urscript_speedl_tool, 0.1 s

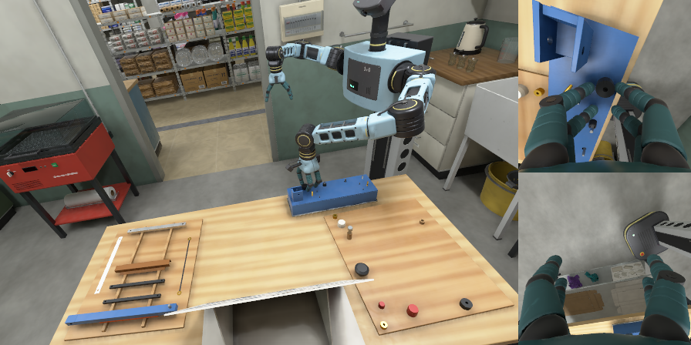R 32 531 1366, 0 100 0, 99 0 -12, 112, tips 19 -66 131, 19 66 131, -19 66 131, -19 -66 131. L 103 688 809, 1 100 0, -38 0 93, 26, tips 19 21 131, 19 -21 131, -19 -17 131, -19 18 130. Base. Camera 770, -9 60 80, 99 14 0

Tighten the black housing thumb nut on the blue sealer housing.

speedl(in_tool([0.000, 0.000, 0.000, 0.00, 0.00, 0.00]), a=5) # right
rq_move(0) # right
set_thumb([0.000, 0.000, 0.000]) # right
set_index([0.000, 0.000, 0.000]) # right
set_middle([0.000, 0.000, 0.000]) # right
set_ring([0.000, 0.000, 0.000]) # right
speedl(in_tool([0.003, 0.042, 0.001, -0.02, -0.01, -2.15]), a=5) # left
rq_move(188) # left
set_thumb([0.000, 0.000, 0.000]) # left
set_index([0.000, 0.000, 0.000]) # left
set_middle([0.000, -0.021, 0.000]) # left
set_ring([0.000, 0.021, 0.000]) # left
set_base([0.000, 0.000, 0.00])
